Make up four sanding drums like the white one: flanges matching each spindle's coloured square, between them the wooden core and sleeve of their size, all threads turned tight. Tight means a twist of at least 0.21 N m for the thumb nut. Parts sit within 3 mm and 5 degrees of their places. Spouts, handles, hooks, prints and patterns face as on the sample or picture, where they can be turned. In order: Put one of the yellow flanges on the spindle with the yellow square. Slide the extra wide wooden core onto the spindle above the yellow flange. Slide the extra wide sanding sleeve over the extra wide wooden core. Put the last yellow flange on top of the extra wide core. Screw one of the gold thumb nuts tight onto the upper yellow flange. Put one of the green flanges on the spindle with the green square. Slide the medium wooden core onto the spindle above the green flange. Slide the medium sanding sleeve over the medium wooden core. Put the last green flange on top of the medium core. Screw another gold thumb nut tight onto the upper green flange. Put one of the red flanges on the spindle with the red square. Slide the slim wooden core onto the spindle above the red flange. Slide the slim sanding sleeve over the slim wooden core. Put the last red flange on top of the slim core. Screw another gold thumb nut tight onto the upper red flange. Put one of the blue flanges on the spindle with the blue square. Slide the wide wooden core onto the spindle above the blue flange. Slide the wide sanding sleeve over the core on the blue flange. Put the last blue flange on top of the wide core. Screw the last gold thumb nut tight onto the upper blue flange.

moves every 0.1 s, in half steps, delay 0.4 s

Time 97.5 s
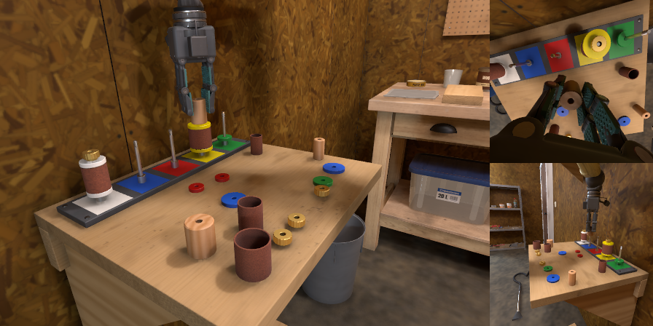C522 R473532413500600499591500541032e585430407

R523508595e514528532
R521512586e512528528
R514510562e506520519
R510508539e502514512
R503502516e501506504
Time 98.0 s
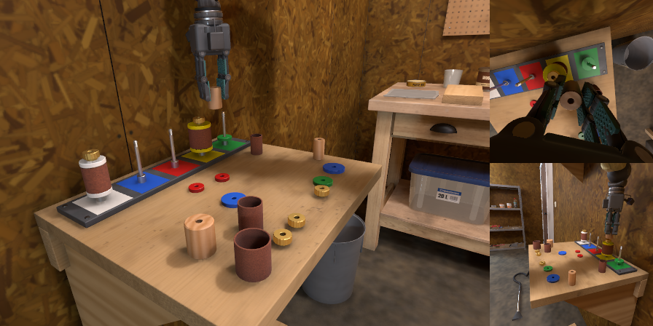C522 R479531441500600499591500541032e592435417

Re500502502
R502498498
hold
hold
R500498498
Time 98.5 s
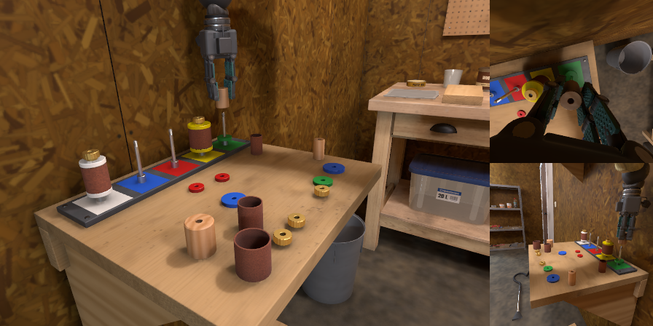C522 R482534454500600500591500541032e593441422

R500502498
R500512498
R500520500
R500520500
R500526498
R500540498
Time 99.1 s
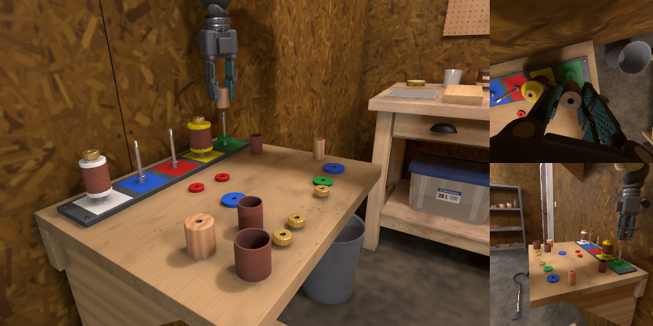C522 R482534453500600500591500541032e593441422

R500552498
R500560500e489526508
R500552500e491524508
R502538500e493518505
R500520498e496510503
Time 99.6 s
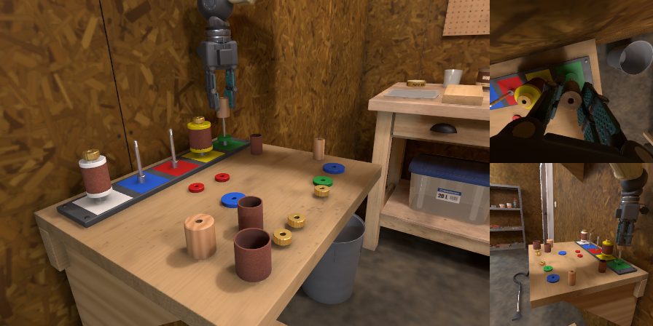C522 R482542453500600500591500541032e592443423

Re498504502
hold
hold
hold
R500500500500500500511
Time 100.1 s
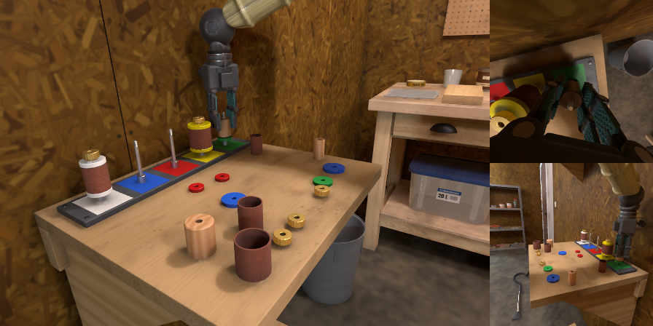C522 R482554454500600500591500541032e589448424

hold
hold
R502498498
R502488498
R502474498
R502456487
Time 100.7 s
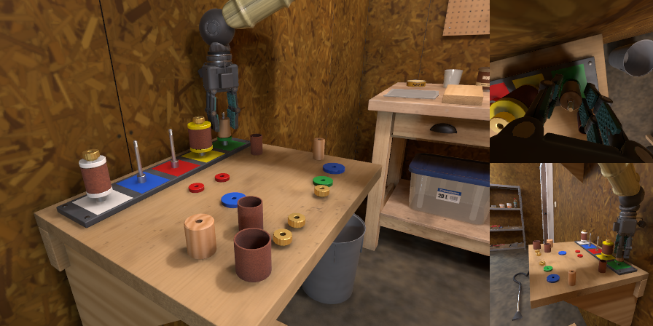C522 R482554454500600500591500541043e589448424

R504438471
R509436443e524454485
R514448416e525448481
R517468397e520448476
R515484389e513452473
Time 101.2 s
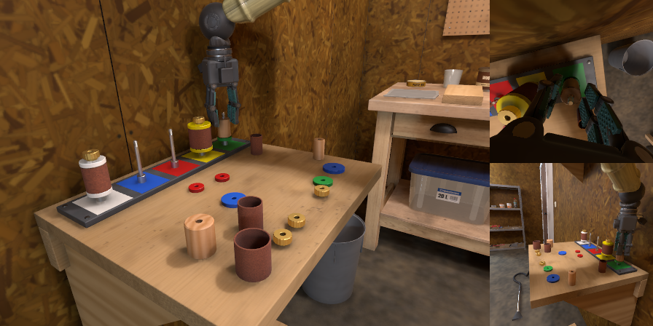C522 R482549453500600500591500541043e590446423

R517494387500500500509e509458474
R517500389e502462471
R517506391e498466470
R515510389e492470467
R515514389e487472466
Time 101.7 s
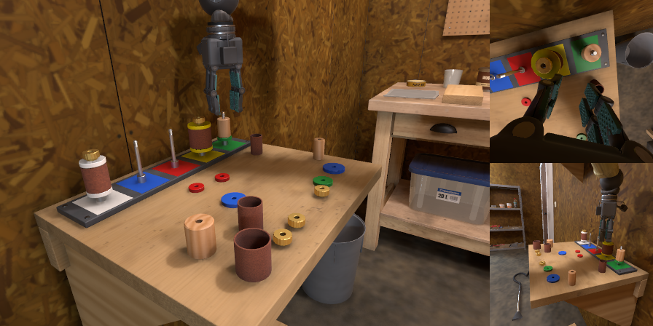C522 R486538431500600500591500541043e596432418

R517516391e485474464
R517518391e482476461
R517522391e477478458
R516524393e473480454
R516526393e470482453
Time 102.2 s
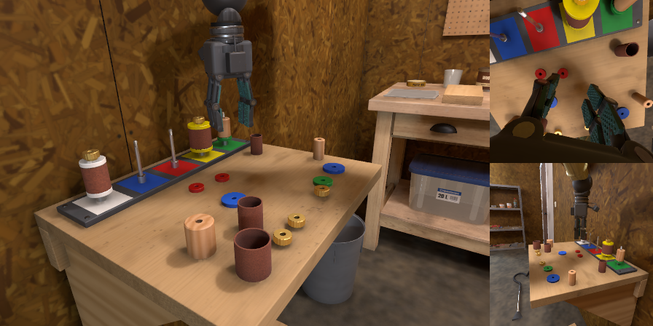C522 R490540402500600501591500541052e595422409

R516528395e468486451
R516528403e468488451
R511524422e473492458
R509518443e480496471
R506508468
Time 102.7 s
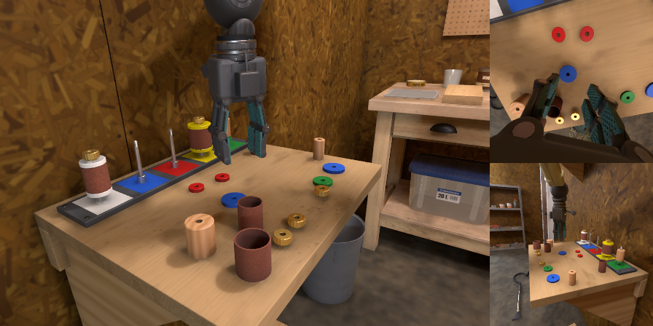C522 R495546373500600501591500541052e589416396

R502502487
hold
hold
hold
hold
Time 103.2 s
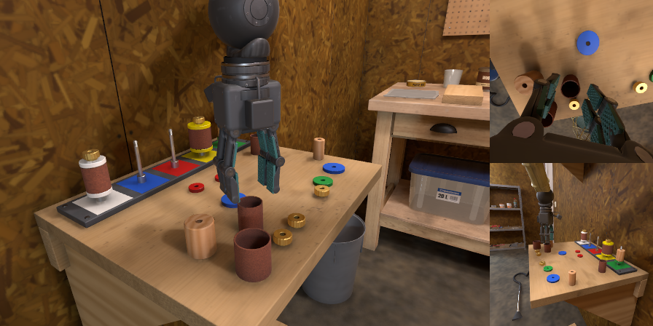C522 R498552355500600500591500541052e583413386

R500510500
R500522500
R500536500
R500544500
R500538500
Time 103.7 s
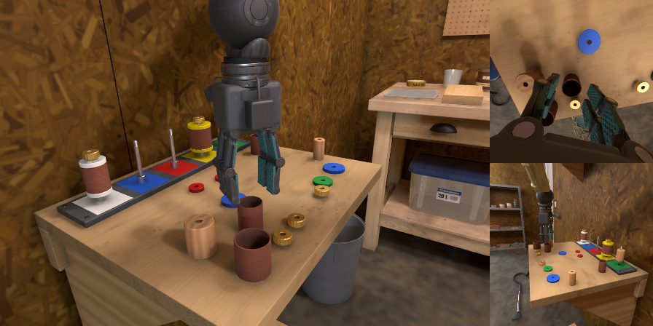C522 R498552354500600500591500541052e583414386

R500524500e486514503
R500512498
hold
hold
R500498500500500500480
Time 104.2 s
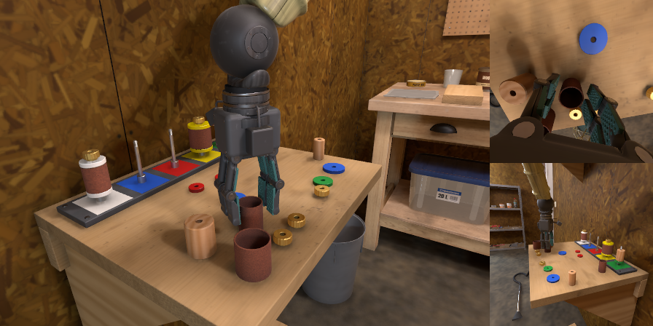C522 R498561354500600500591500541052e578417385

hold
hold
hold
hold
R500500498500500500494
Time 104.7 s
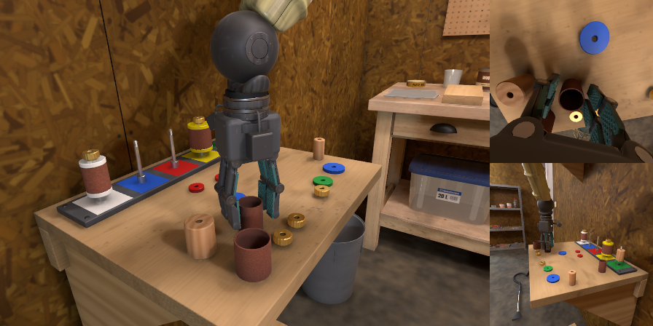C522 R498562354500600500591500541047e577418385

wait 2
R500484502
R500468510
R496452531
R493444556e542494539
R489444578e546500550
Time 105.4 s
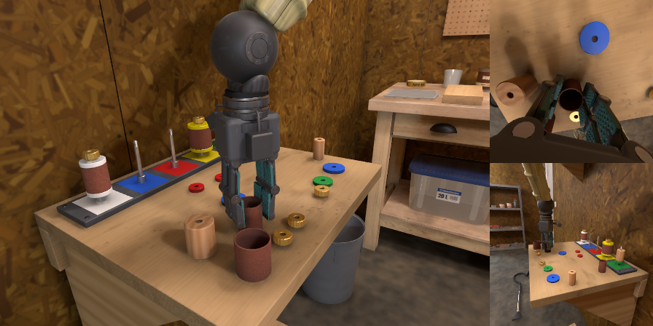C522 R498562354500600500591500541037e577418385

R487450590e543506551
R486456596e538510550
R485460599e534514546
R485466601e527516542
R483470603502500500500e522518539
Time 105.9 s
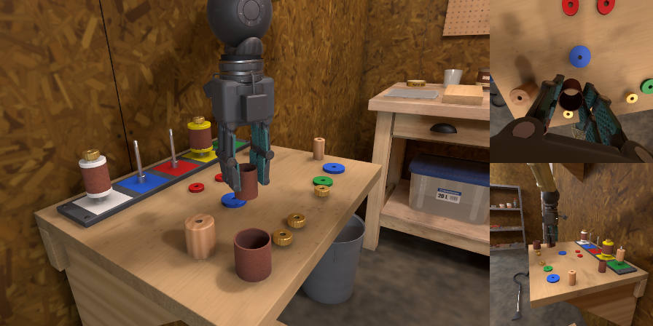C522 R496552363500600500591500541037e586416393

R483472603e519522537
R485476601e515524536
R485478603e510524533
R486480605e508526529
R483484603e503530528
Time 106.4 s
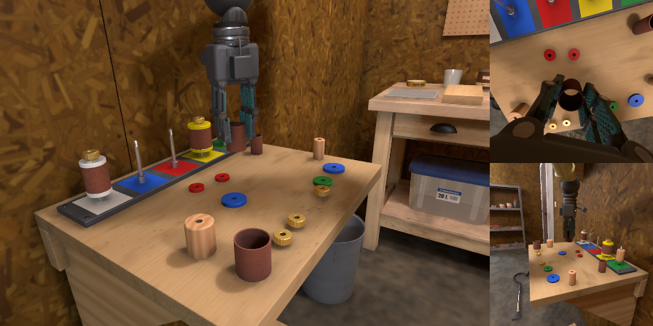C522 R492540392500600499591500541037e595420406

R483486603e499532527
R483488603e494532524
R483492603e490536522
R484496597e485538519
R487502588e483536516
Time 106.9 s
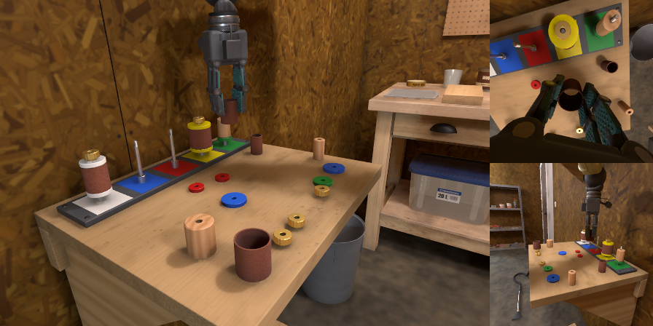C522 R487535420500600499591500541037e598428415

R490504565e486528511
R492502542
R498500519
hold
hold
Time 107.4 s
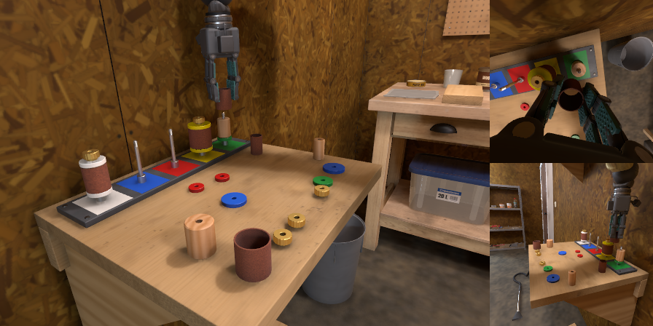C522 R483533447500600499591500541037e595438421

hold
R499512496
R499526496
R500532498
R500532498
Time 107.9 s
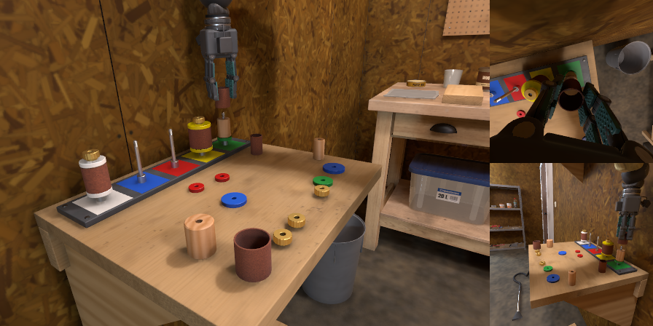C522 R482534453500600500591500541037e594440422

R500526498
R500524498
R500528498
R500540500e494520509
R500548500e494524509
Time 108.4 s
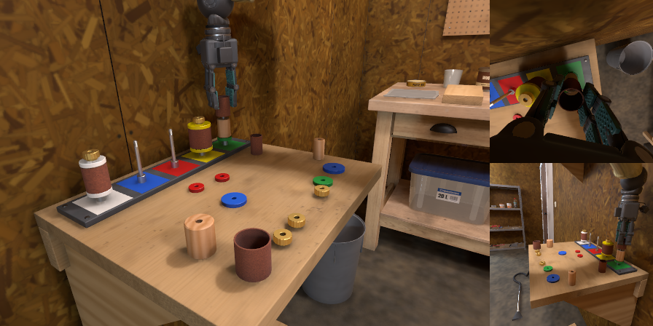C522 R482540453500600500591500541037e592442422

R500552500e491522508
R502546500
R502532498
R502518498
hold
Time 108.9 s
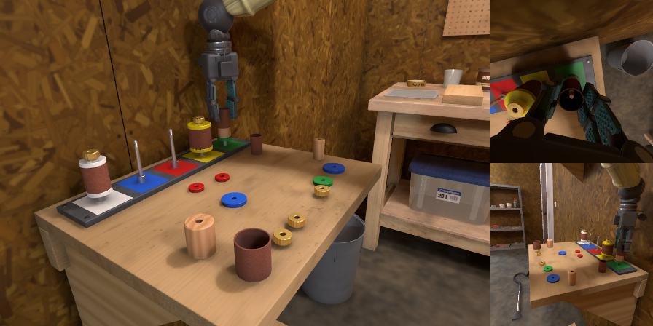C522 R482548453500600500591500541037e590446423

hold
R500508500500500498512
hold
R500504500500500500500
R502496498
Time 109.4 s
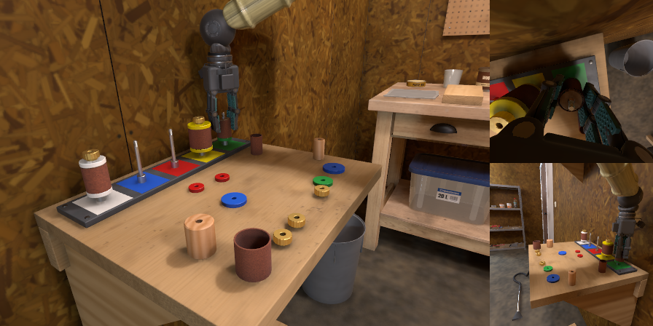C522 R482554453500600500591500541037e589448424

R502486498
R500474498
R501462496
R505454493
R518456478
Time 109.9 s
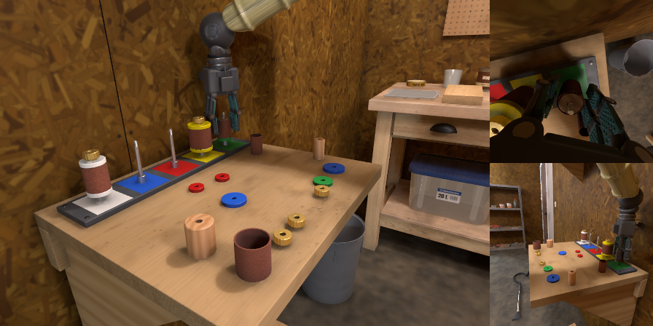C522 R482556453500600500591500541049e589449424

R536468456500504500500e543462502
R555480436500506500500e556454503
R569488423500508500500e559448499
R571496417500508500504e558446493
R573504412500510498500e551450490
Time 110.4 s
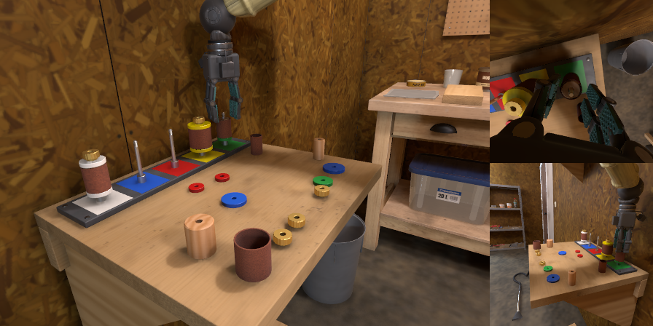C522 R483547452500600500591500541049e592443423

R573510412498512498500
R573514414498512498500
R571520417500512498500e531460480
R571524415500512498500
R569530417498512498500
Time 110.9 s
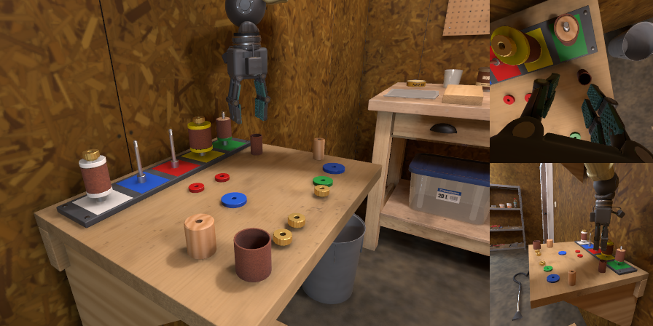C522 R501544432499600501594500534053e607429422

R568534419498510498500e509468474
R565540424500510498500e501474473
R560544429500508500500
R548540444500506500500
R533530461498504498500
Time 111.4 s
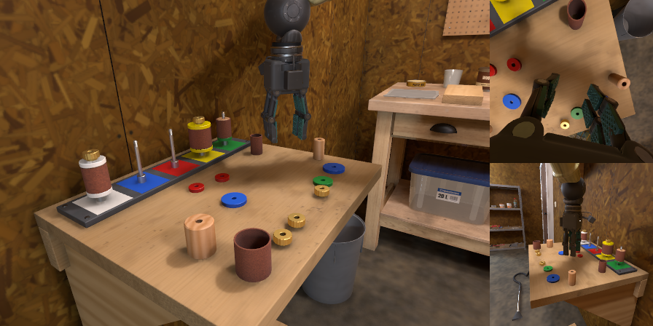C522 R520550410500600500597500523053e615418416

R518520478
hold
R500500498500500500500
R500498498
hold
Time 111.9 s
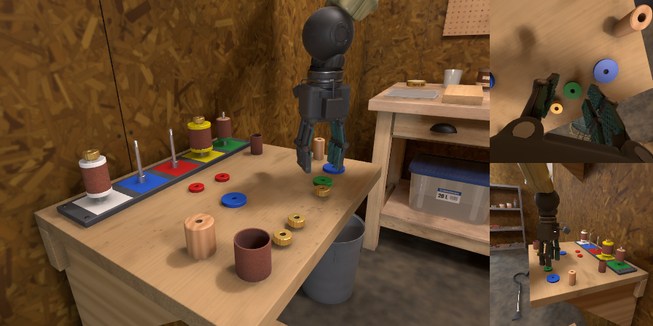C522 R534560393500600500599500517053e613412408

R500506500
R498518500e487508505
R498526500e480512504
R500526500e480510502
R502520500e485508499
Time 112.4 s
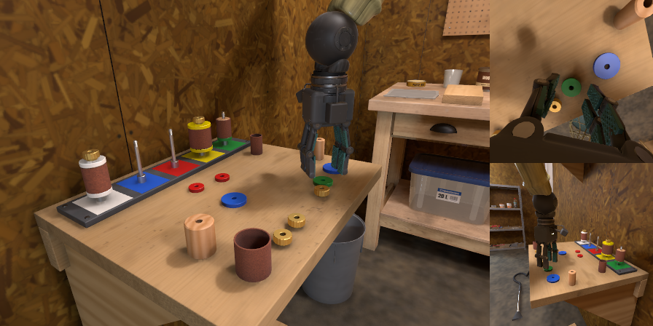C522 R535561392500600500599500516053e612412408

Re494502499
hold
R500498498500500500477
hold
hold
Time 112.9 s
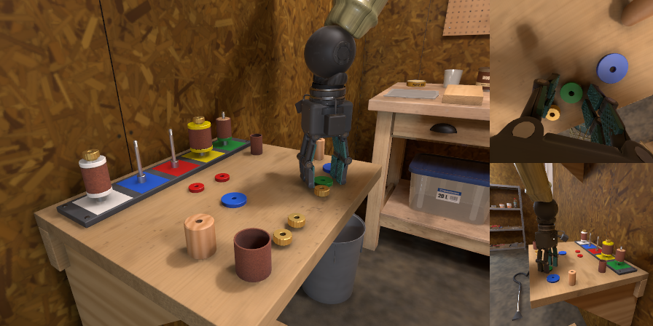C522 R535567393500600500599500516053e608414408

hold
hold
hold
hold
hold
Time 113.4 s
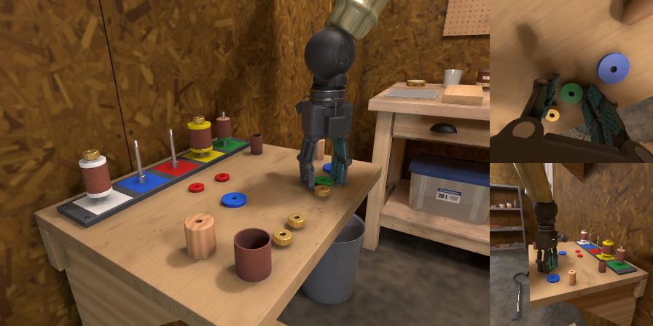C522 R535567392500600500599500517048e608414408

R498484500
R493466507500500500490
R478448525500498500500e536498517
R461440542500496500500e538508527
R447442561500494500500e529518531
R439448571500492500500e512524530
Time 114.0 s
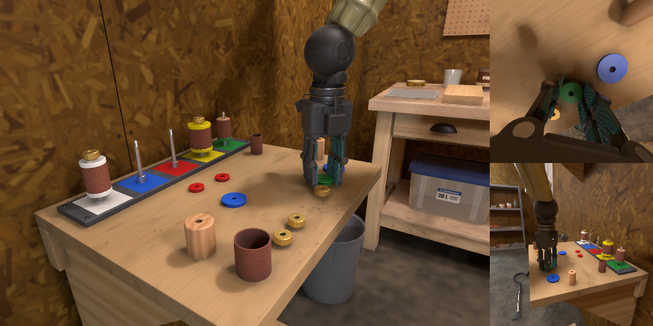C522 R535565393500600500599500516037e608414408

R433456576502490500500e498528529
R431462577502488502500e489532525
R430466579500488502500e480534522
R430470581500488500500e473538520
R430474581502488500500e467538517
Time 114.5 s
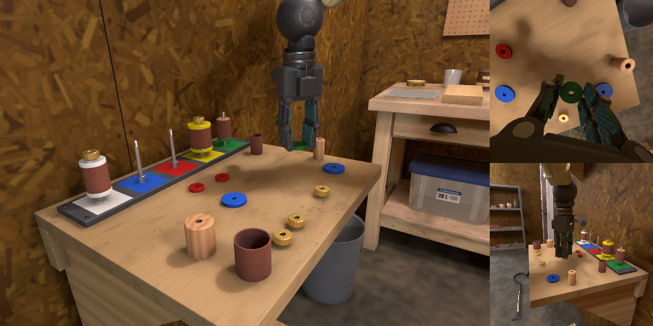C522 R522551407501600499598500522037e616416415

R428478581502488502500e462540514
R426478582502490502500e455542511
R428482581502490502500
R431486577502492502500
R438490569502492502500
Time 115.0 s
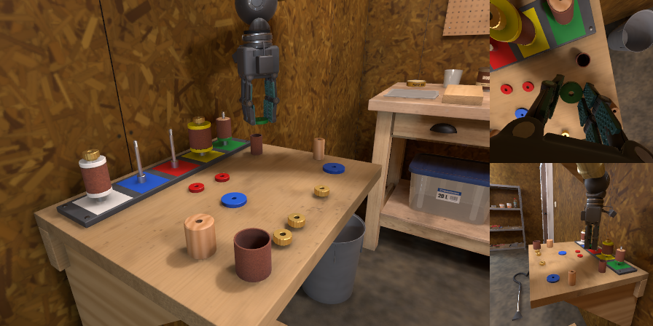C522 R503543429501600499595499533037e610427421

R451492552
R468498535500498502500
R485498515
hold
hold
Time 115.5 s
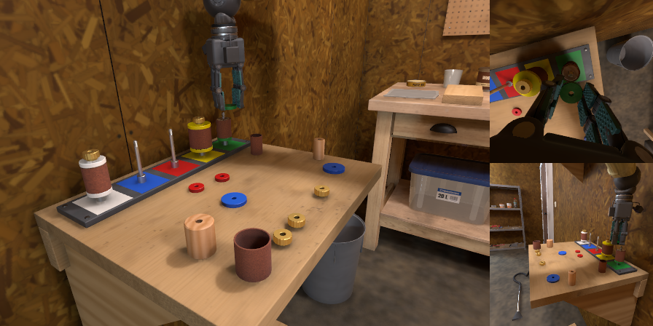C522 R485539450501600500591499540037e596438422

hold
R502508498
R502516500e499510506
R500520500e499512506
R500520498e497510505
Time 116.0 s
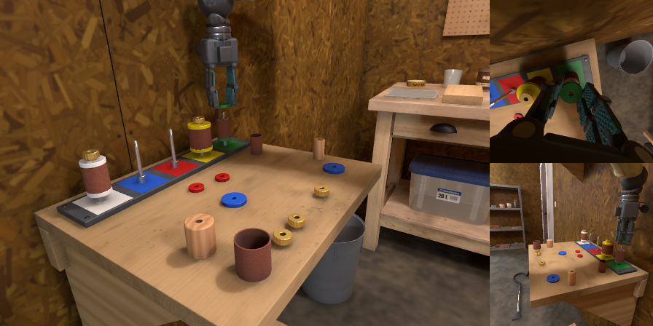C522 R482539453500600500591500541037e592442422

R500520498
R502520498
R502520498
R500516498
R500510498
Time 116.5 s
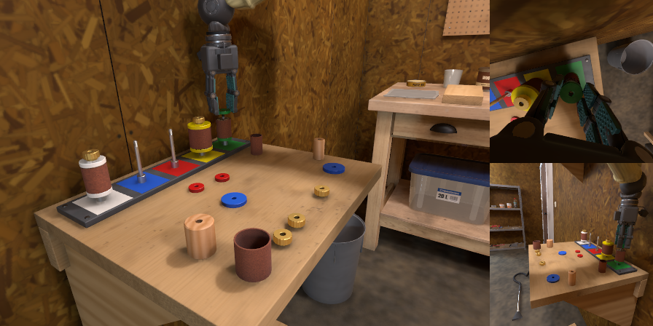C522 R482543453500600500591500541037e592444423

hold
hold
R502506500500498500512
hold
R502506500500500500500
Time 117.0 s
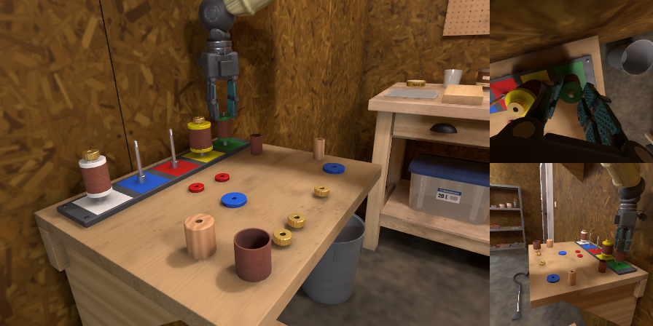C522 R482547453500600500591500541037e591445423

R500498498
R501490496500498500500
R504480491500494500500
R515476475500486500500
R531478451500478500500
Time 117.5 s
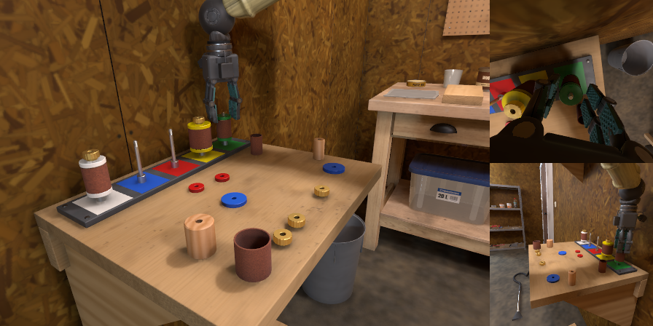C522 R482548453500600500591500541049e591445423

R546484432500474500500e551464508
R553490418502470500500e557464509
R558498411500468500492e554468508
R558504409500466498500e550474506
R558508409500464498500
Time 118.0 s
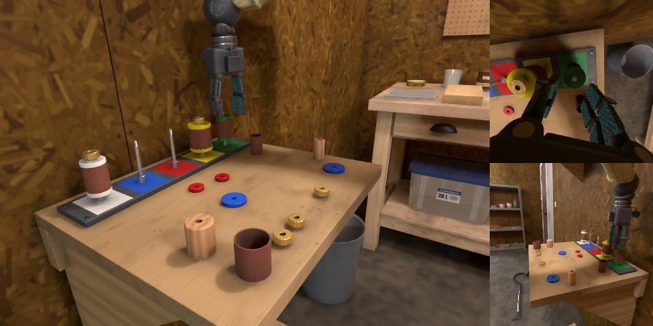C522 R487544446500600500585500552050e595441424

R558510411500464498500
R560516411498462498500
R558518411498462498500e532494508
R556522414500462498500e526498509
R556526414500462500500
